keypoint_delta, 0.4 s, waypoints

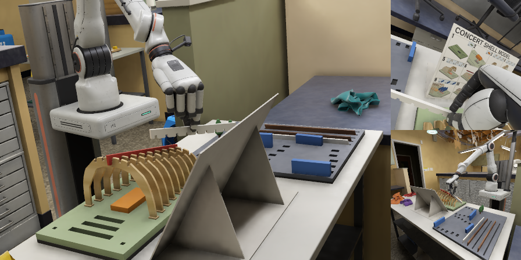R -54 398 1295, -1 100 2, 55 2 -84, 0, tips 21 55 176, 23 77 178, 9 64 89, -14 60 80, -31 59 72. Base. Camera 575, -3 31 95, 100 10 0

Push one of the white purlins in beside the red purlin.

R453493456489499494494500498t501510497i501491497m500500500r500500501l501500501 B500500500
